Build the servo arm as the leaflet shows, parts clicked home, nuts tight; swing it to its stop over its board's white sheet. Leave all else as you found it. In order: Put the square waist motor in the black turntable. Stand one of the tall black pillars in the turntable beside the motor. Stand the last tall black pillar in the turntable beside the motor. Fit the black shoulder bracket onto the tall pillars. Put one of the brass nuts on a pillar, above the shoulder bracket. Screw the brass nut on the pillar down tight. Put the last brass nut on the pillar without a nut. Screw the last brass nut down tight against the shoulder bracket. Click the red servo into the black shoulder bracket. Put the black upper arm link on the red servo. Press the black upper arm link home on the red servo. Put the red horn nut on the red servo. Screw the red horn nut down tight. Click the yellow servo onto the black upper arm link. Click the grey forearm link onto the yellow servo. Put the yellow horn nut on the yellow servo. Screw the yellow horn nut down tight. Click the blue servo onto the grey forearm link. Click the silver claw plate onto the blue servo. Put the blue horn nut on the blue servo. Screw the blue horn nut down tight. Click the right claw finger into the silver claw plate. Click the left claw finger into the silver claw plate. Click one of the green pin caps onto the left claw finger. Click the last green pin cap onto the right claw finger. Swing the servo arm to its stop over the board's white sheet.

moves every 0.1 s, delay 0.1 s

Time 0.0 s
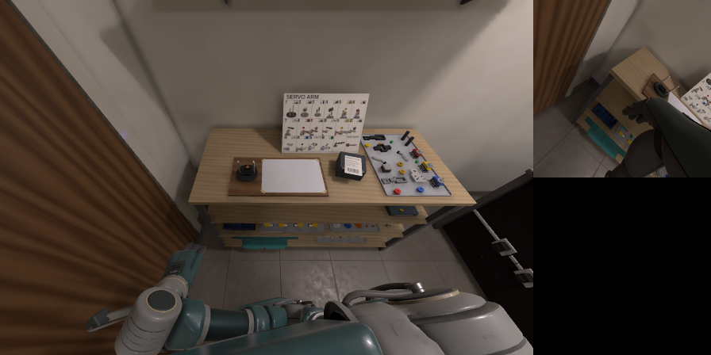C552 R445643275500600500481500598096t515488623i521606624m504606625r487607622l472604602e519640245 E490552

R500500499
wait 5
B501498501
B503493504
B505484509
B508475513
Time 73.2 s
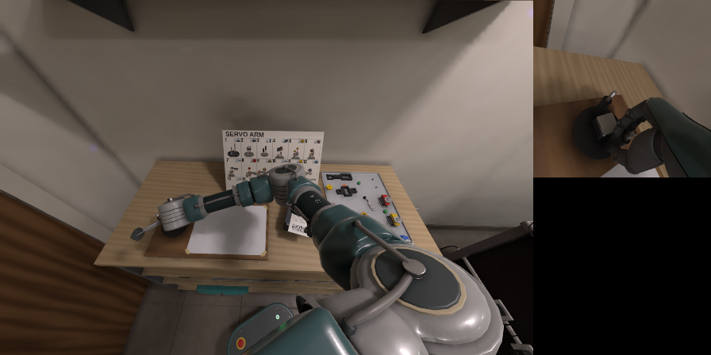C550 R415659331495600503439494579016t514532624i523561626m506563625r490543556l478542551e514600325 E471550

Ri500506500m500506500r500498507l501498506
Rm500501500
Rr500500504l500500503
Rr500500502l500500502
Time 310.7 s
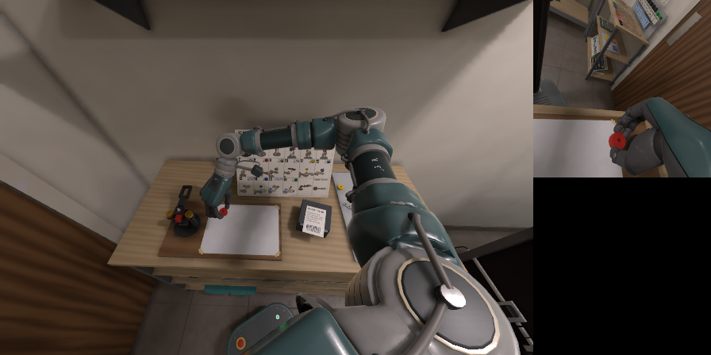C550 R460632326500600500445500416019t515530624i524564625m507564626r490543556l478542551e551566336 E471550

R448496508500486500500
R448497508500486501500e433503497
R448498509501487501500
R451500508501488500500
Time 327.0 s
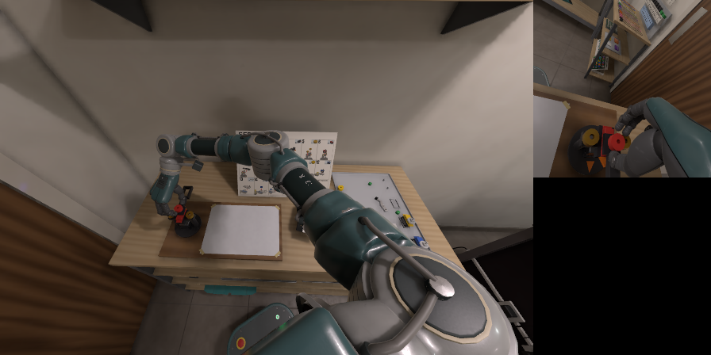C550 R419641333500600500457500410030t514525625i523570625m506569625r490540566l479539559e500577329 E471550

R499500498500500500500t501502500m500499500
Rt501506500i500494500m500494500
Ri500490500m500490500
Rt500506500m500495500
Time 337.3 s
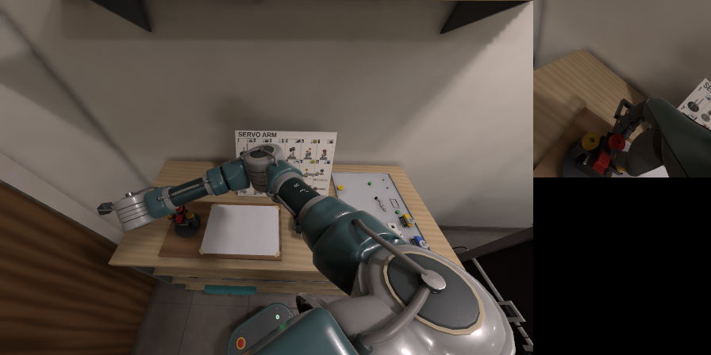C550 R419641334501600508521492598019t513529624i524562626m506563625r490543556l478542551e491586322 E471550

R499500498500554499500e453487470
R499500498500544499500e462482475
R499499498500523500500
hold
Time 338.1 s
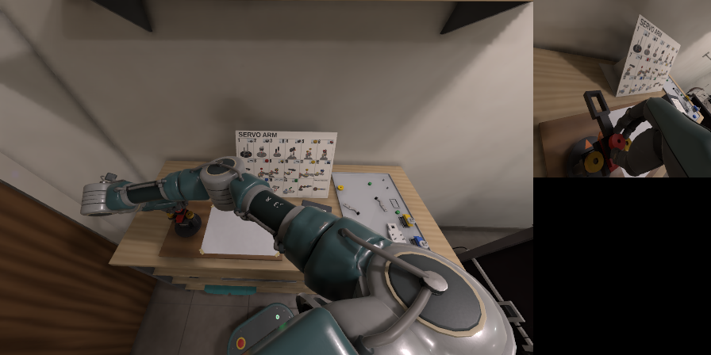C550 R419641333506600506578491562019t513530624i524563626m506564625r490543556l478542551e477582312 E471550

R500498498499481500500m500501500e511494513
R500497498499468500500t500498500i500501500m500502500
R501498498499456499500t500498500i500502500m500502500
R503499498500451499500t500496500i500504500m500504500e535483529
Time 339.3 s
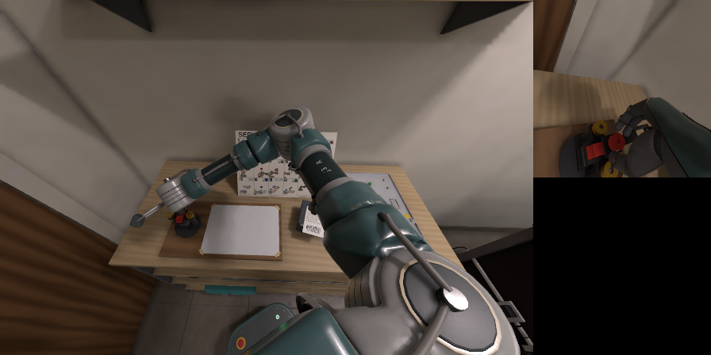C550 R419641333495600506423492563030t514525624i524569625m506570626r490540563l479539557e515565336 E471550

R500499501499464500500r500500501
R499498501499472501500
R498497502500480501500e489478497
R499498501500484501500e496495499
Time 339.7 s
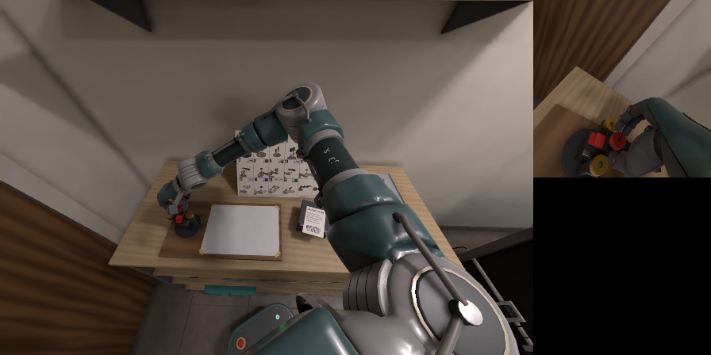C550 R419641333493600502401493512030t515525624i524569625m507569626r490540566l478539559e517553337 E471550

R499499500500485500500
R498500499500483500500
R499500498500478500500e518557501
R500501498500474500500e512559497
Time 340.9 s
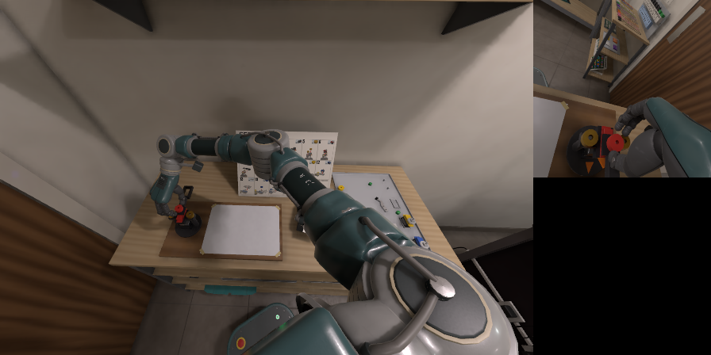C550 R419641333500600500457500410030t515525624i524569625m507569626r490540566l478539559e501576330 E471550

hold
hold
Rt500503500i500497500m500496499
Rt500508500i500492500m500494499
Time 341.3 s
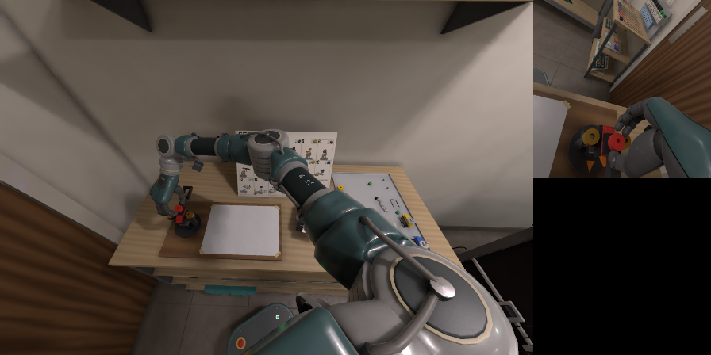C550 R419641333500600500457500410030t515525624i524569625m507569626r490540566l478539559e501576330 E471550

Rt500504500i500490500m500494500
Rt500504500i500495500m500495500
Ri499500499m500499499
Rt501509498i499499499m500497498r500500498l501500499
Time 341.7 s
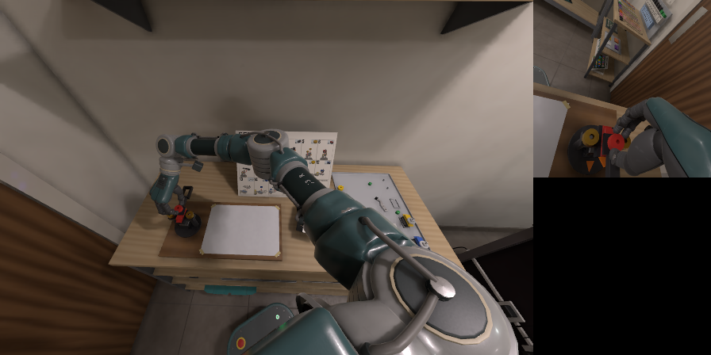C550 R419641333500600500457500410021t515528625i524563626m507564626r490540566l478539559e500576330 E471550

Rt501514496i499495498m499495497r500500497l501500497
Rt501514495
R500500498500504500500t501514496i499492498m499492498r500500497
R500500499499518500500t501513496r500500497l500500498
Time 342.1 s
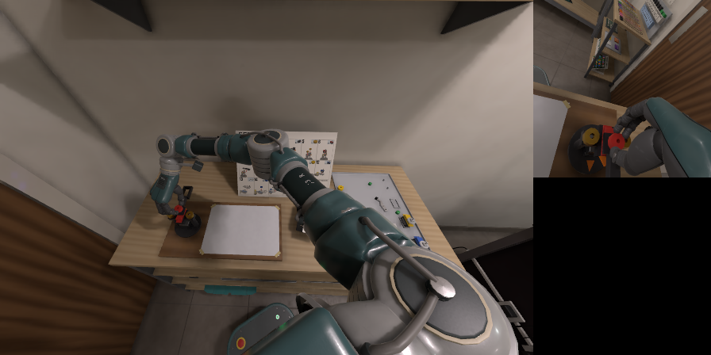C550 R419641333500600500456500410019t515531624i524564625m506564625r490540563l479539556e500576329 E471550

R500501499497531502500m500493498l500500498
R501501499496536504500r500500497l500501498e539501512
R501501499497535504500
R500502498498532503500r500501497l500501498
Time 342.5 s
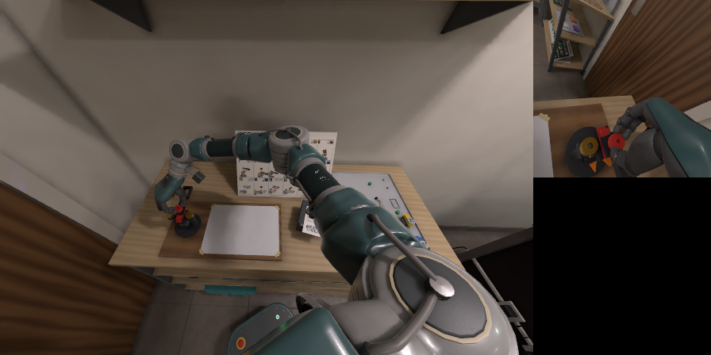C550 R419641334496600497422495438018t514531624i524564625m506563625r490540560l479540554e512576334 E471550

R500502498499529502500
R500501498500526501500e512480505
R500502499501524500500t503513497i498493498r500501499l500501498
R500502499501523500500
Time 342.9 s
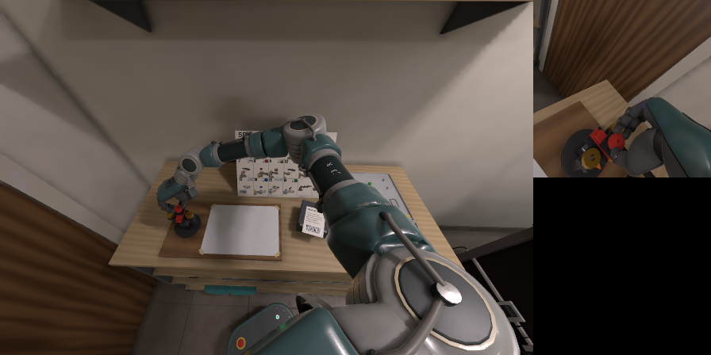C550 R419641334493600499402493480018t514531624i524563625m506563625r490541557l478541552e522568337 E471550

R501502498500522500500e496480501
R501502498500522499500r499501499e501496501
R500502497500523499500
R500502497501525500500
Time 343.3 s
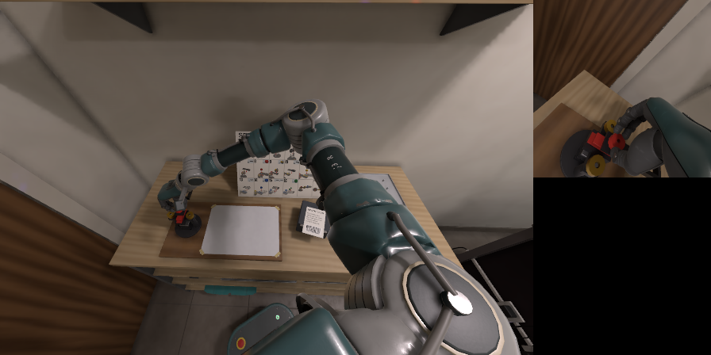C550 R419641334493600501401493509018t514531624i524564625m506563625r490542557l478542551e522562338 E471550

R499502498501527500500
R499502498501531500500
R499501498501534500500e488519495
R498501498501537500500
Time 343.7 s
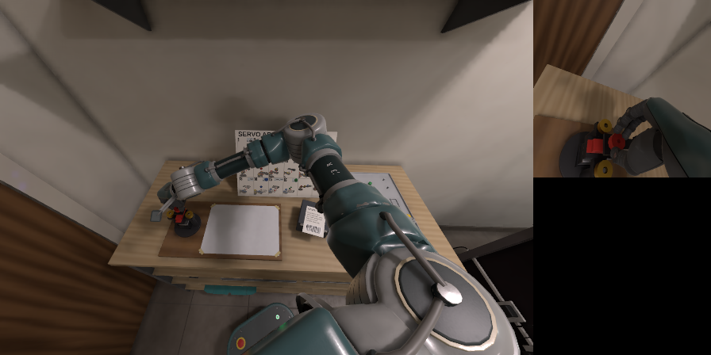C550 R419641334493600504414492550018t514531624i524564625m506564625r490542556l478542551e522571337 E471550

R498501498501541499500e471516491
R498501498501545499500
R497501499501548499500e458517483
R498501499500550500500e454511480
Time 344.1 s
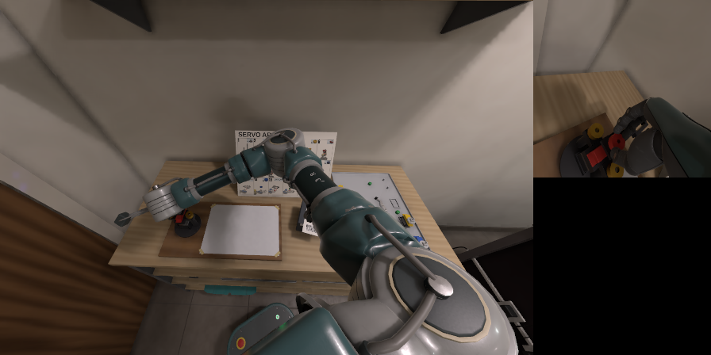C550 R419641334496600508460492591018t514531624i524563625m506563625r490542556l478542551e510578333 E471550

R498501499501552499500
R498501499501552499500e453513471
R498500499500551499500
R498500499500551499500t505514496r500501499e457504468
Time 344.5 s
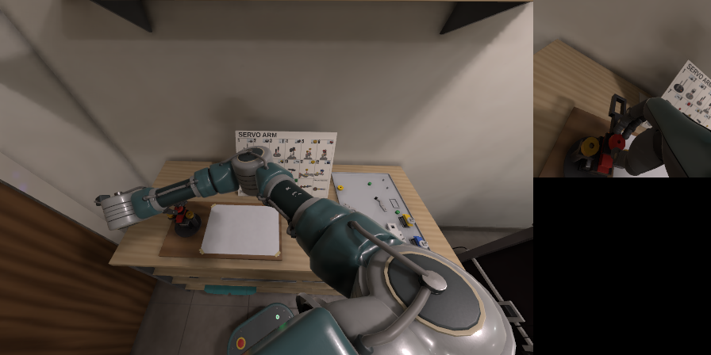C550 R419641334502600507543492590018t513530624i524563625m506564625r490542556l478542551e487585320 E471550

R499501499500548499500e458489471
R499500498501531499500
R500500498500513499500
Rt506512497i498492498
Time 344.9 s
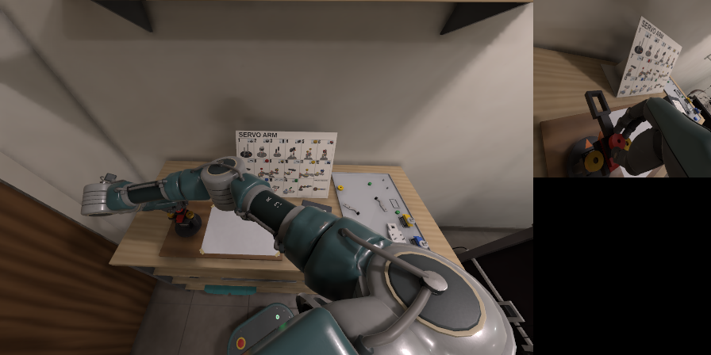C550 R419641333506600506578491561018t513531624i524564625m506564625r490543556l478542551e477582313 E471550

hold
Rt504510497i499493498m500494497
R500500499500499500500t501504499i500497499m500498499
R500499499500497500500t499500500i501500500m500501500e499497502
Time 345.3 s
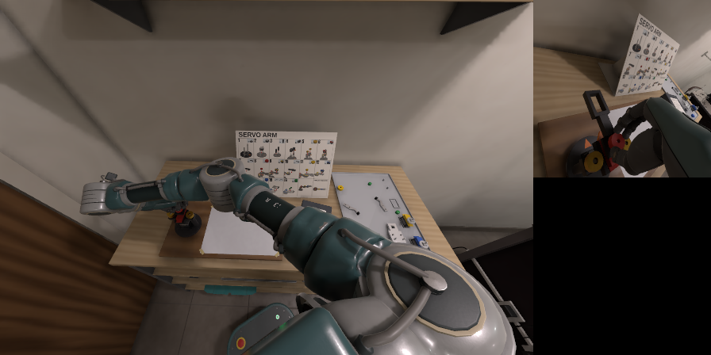C550 R419641333506600505579492561018t515531624i524564626m505564625r490543556l478542551e476582312 E471550

R500499499500490499500t499499500i500501500m500502500e504494506
R500498498500482499500t499498500i500502500m500502500
R501498499499469499500t500497500i499502500m500502500
R501498499499456499500t500496500i500504500m500503500
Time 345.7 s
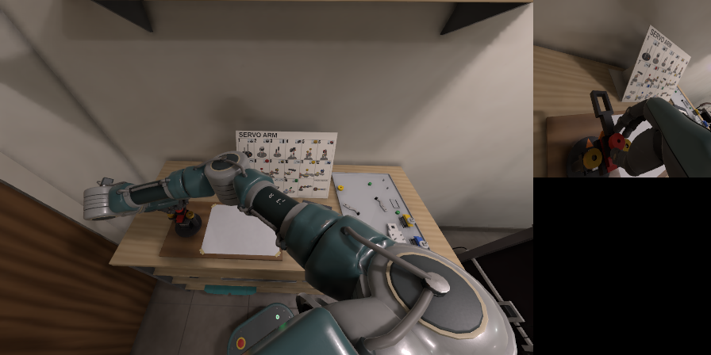C550 R419641333505600507565491575022t514529624i524566626m505567625r490543556l478542551e479581315 E471550

R503499498500451500500m500503500e536484530
R503499498500450500500t501497500i500502500m501502500r500499502l500499501
R502499499500450500500r500498506l501498506
R502500499499451500500r500499505l500498504e541481522
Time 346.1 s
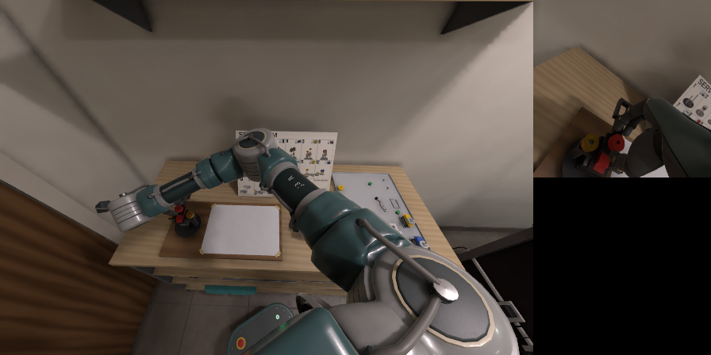C550 R419640333500600509497491600029t514525624i524569626m506570625r490542557l478541551e494574327 E471550

R502500499499451499500r500499503
R501499499500450500500r500498503l501499503
R501500500499450500500r500498504e539484512
R501500501499452500500l501499503
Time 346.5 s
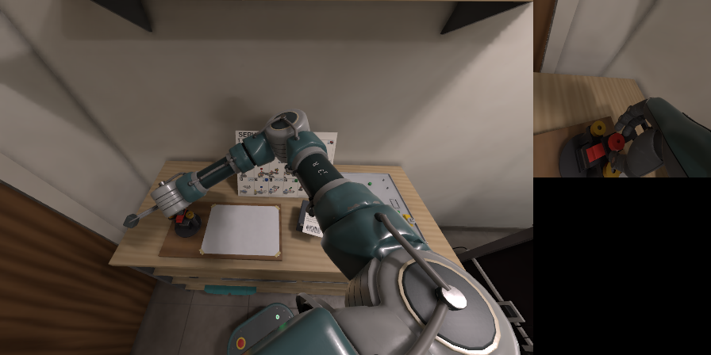C550 R419641333495600507430492571030t515525624i524569626m506570625r490540562l479539556e512567335 E471550

R500499500499458500500r500500502l500500502e514476504
R499499500499464501500r500501501
R499499501499471501500r500501501
R499498502500479501500r500501501l500500501e489477497
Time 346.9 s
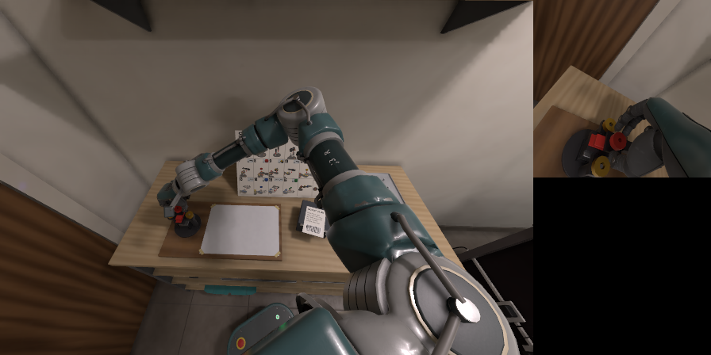C550 R419641333493600502402493518030t515525624i524569626m506570625r490540565l479539559e519557337 E471550

R498498502500484501500e497495499
R499499501500484500500
R498499499500482500500
R499500498500477500500e516556501
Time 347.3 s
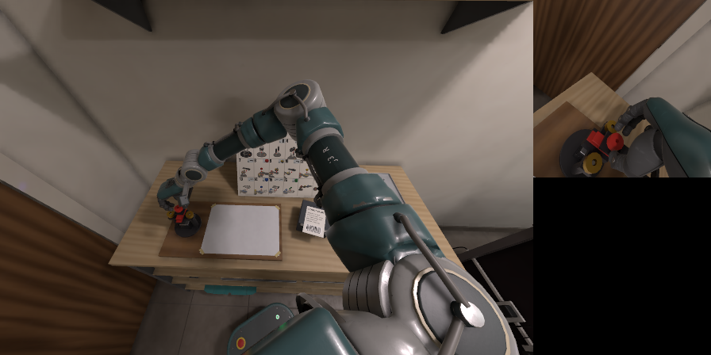C550 R419640334493600500401493491030t515525624i524569626m506570625r490540566l478539560e517553337 E471550

R500501498500473500500e509558497
R500502499501467499500
R498500498502459497500
R497500498503453496500
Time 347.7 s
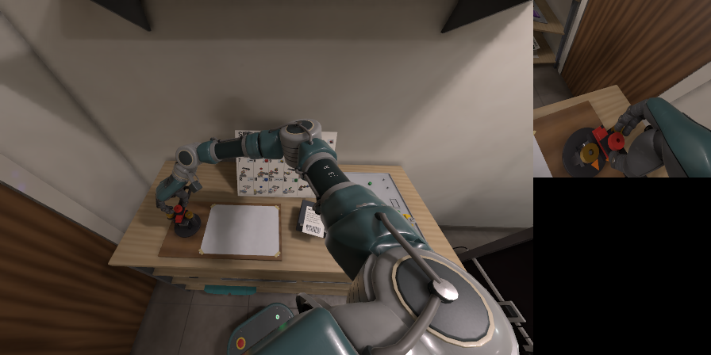C550 R419641334495600497414494449030t515525624i524569626m506570625r490540566l478539560e519573336 E471550

R498500498504451496500e443502482
R499500497503465497500
R499498498502485499500
hold
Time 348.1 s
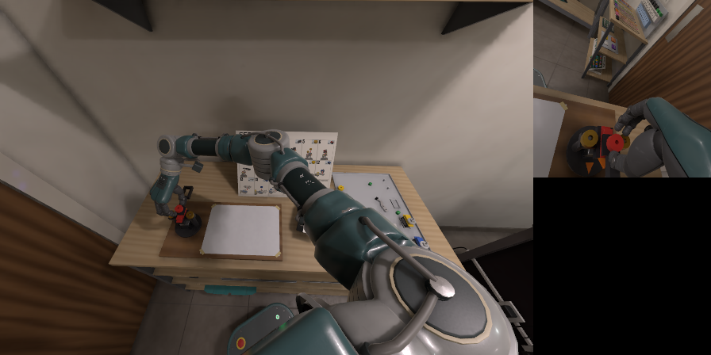C550 R419641333500600499456499410030t515525624i524569626m506570625r490540566l478539560e502576330 E471550

hold
R500500499
hold
Rt500503500i500495500m500496500
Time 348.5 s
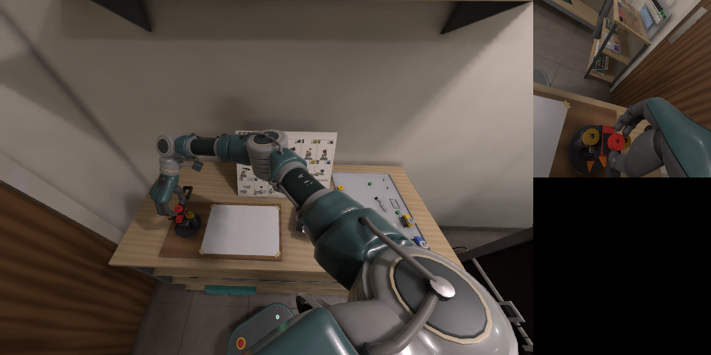C550 R419641333500600500457500410030t515525624i524569626m506570625r490540566l478539560e500576329 E471550

Rt500509500i500494500m500490500
Rt500509500i500494500m500495500
Rt500499500i500494500m500495500
Rt501503499i499497499m500498499
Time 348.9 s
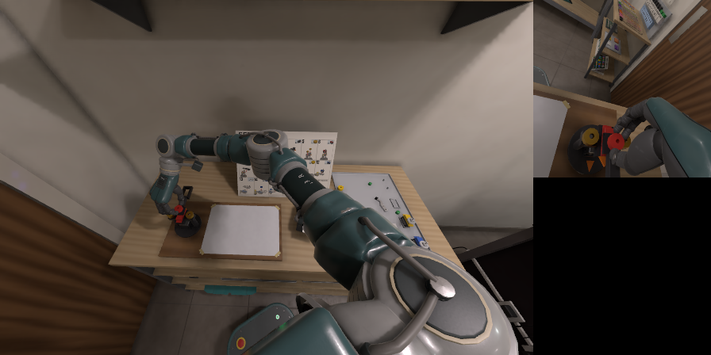C550 R419641333500600500457500410021t514529625i524564626m506564626r490540566l478539560e500576329 E471550

Rt501508497i499495498m500495498r500500498l501501498
Rt502513497i499495498m500495498r500500497
Rt501511497m500496498l501501497
R500500499500504500500r500500497l501500497
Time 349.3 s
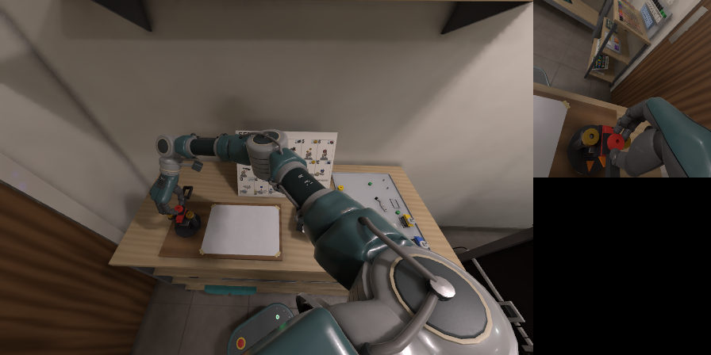C550 R419641333500600500457500410019t514529624i524563625m506563625r490540564l479539558e500576329 E471550

R501500499499517501500i499494498r500500497
R501500498498528502500t502510497m500495498l500500498
R502501499497531503500t502511497r500500497l500500498
R501501499497531504500t503513497i499494498m499494498l500500498e533499509
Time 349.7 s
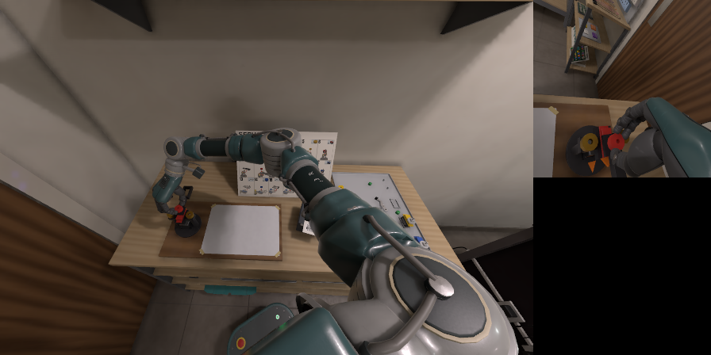C550 R419641333498600498433498426019t514529624i524563625m507563625r490540561l479540555e508577332 E471550

R501501498498529503500t503514497i499493498m499493498r500501497l500501498
R501501498499526502500l500501498
R501501498499524501500i498492498r500501498
R501501498500523500500m500493497r500501498l500501498e508480505
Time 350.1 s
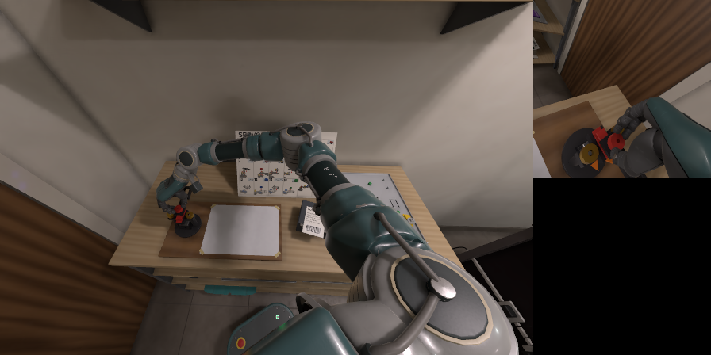C550 R419641334493600498409493460019t514530624i524564625m506563625r490541558l479541552e520575336 E471550

R500501498501522500500
R500501498501521500500
R501501498500520500500r499502499
R501502497500520500500
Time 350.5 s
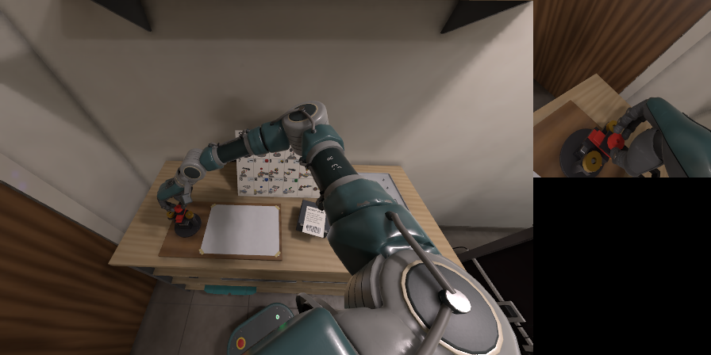C550 R419641334493600501401493491019t514530624i524564626m506563625r490542556l478541551e521564338 E471550

R501502497500521500500
R500502496500522500500
R500502497500524500500
R499501497500525500500
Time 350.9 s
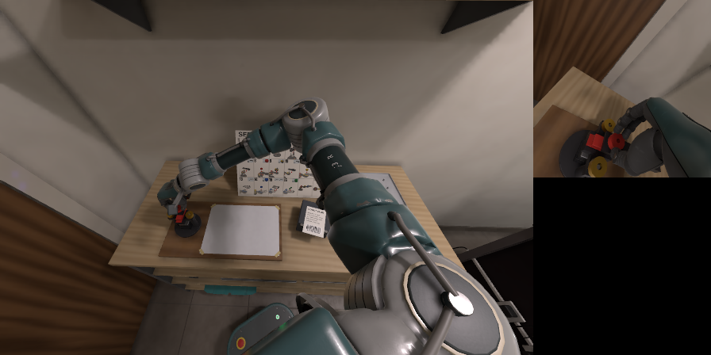C550 R419641334493600503403492523019t514530624i524564626m506563625r490543556l478541551e522562338 E471550

R499501497500527500500e494519497
R499501497500529500500
R498501497500532500500
R498501497501535500500e474515492
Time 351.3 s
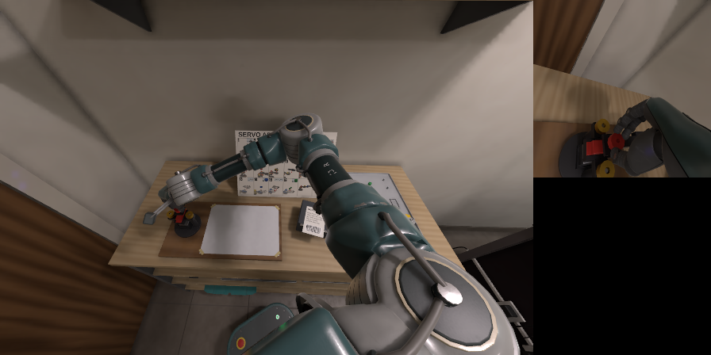C550 R419641334494600505421492560019t514530624i524564626m506563625r490543556l478541551e520570336 E471550

R498501497501538500500
R498501498500540499500
R498501498500542499500e461514484
R497501498500544499500
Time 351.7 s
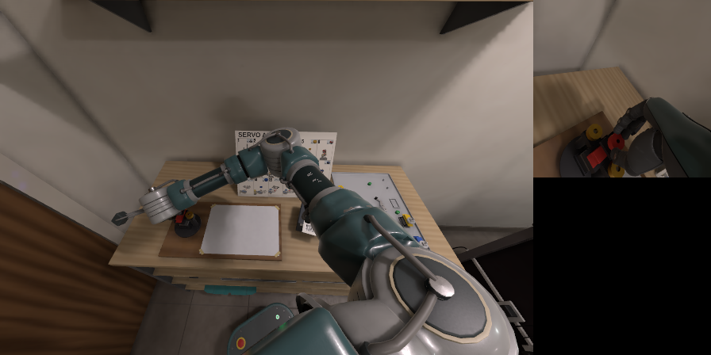C550 R419641334497600508466492594019t513530624i523563626m506563625r490543556l478541551e508577333 E471550

R497500498500545500500
R498500498500545500500t505514496e461514475
R498500499500544499500
R497500499500543499500
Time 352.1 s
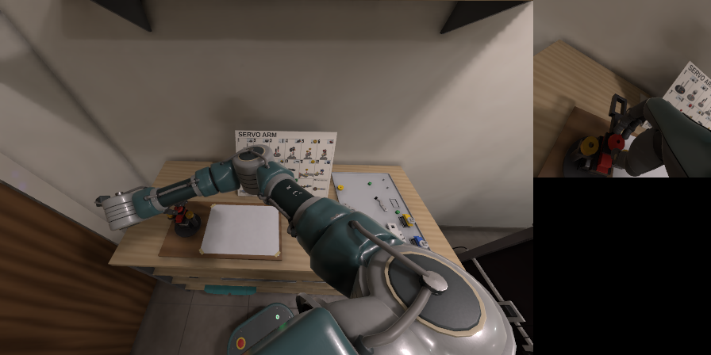C550 R419641334502600508531492595019t513529624i523563626m506563625r490543556l478541551e492583324 E471550

R498501499500543499500e463498472
R499500499500539499500e466485477
R499500499500523500500
Rt506514496
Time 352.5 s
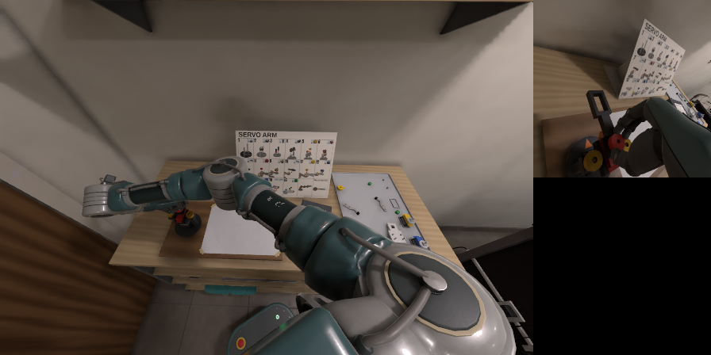C550 R419641334506600506578491563019t513530624i523563626m506564625r490543556l478541551e478582313 E471550

hold
hold
R499500498499499499500t504509498i500495498m500495498
R499499498499497499500t501502500i500499500m500499500
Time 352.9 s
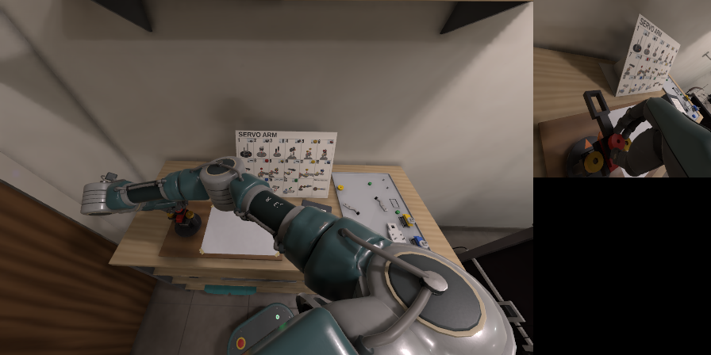C550 R419641334506600506579492561019t513530624i523563626m506564625r490543556l478541551e477582312 E471550

R499498499500490500500t500499500i500501500m500501500
R500498499500481500500t500498500m500501500e511494513
R501498498499468499500t500498500i500502500m500502500
R501499497499456499500t500498500i500503500m500502500
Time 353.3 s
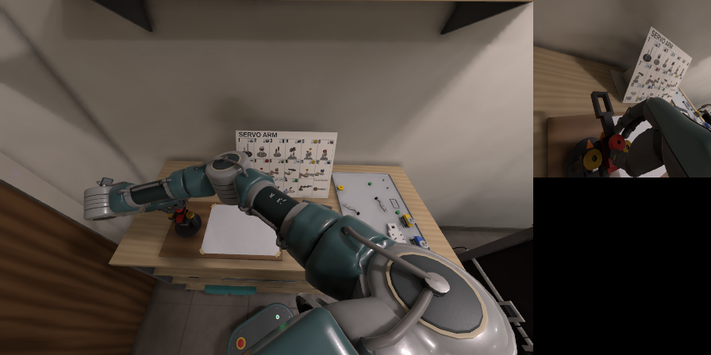C550 R419641334505600507564491576022t513528624i524565626m506566626r490543556l478541551e480581315 E471550

R502499498499451500500t500497500i500504500m500504500e537484530
R503500498499450500500
R503499499500450499500i500502500r500499502l500499501e540481525
R502499499500450499500t501499500r501496503l501498505
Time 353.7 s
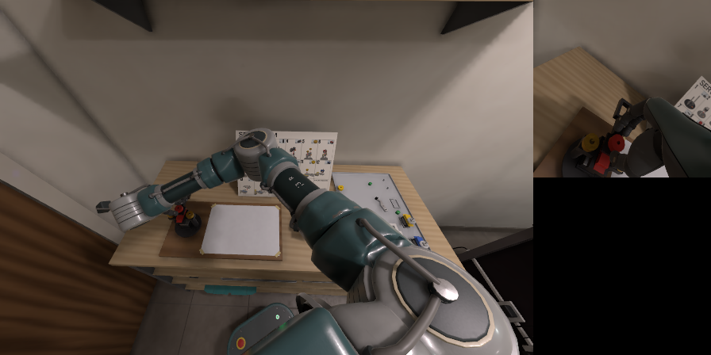C550 R419641333500600509496491600029t513525624i524569626m506569626r490543556l478541551e494574327 E471550

R501499499499450500500r500499505l500499504e544483519
R501500499499451500500t502499500r500499503l500499503
R501500500499451500500r500501505l500499504e536484511
R501500500499453500500r500499505l501499504
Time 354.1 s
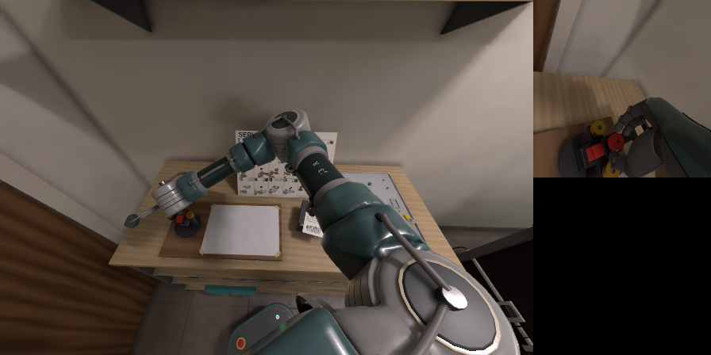C550 R419641333496600507429492570030t514525624i524569626m506570626r490541560l478540555e512567335 E471550

R501499500499459501500l501500504e514477504
R500499500499464501500r500500502
R499499501499471500500r500500501e489469497
R498498502499480501500m500499499r500500501e489479497
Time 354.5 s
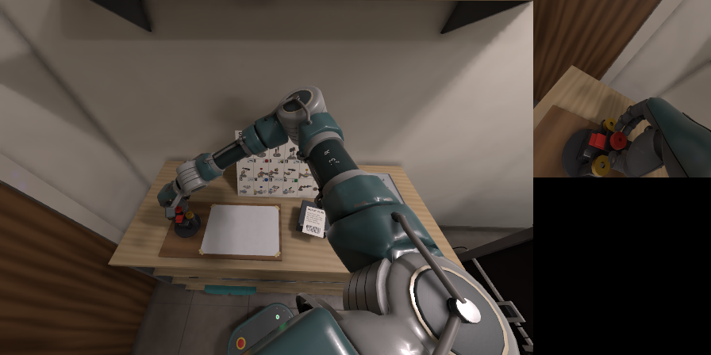C550 R419640333494600502401493512031t515524624i524569626m506570626r490540565l479539559e517552337 E471550

R498498502500484501500e496495499
R499498501501485501500
R499501499500483500500
R499500499500478500500e518557501
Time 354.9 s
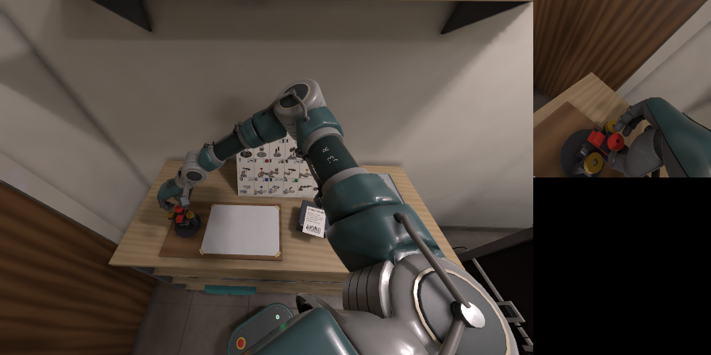C550 R419641334492600501401493491030t515524624i524569626m506569625r490540566l479539560e517553337 E471550

R499500498500474500500e510558497
R500501499501468499500
R498501498502460497500
R497500498503454496500
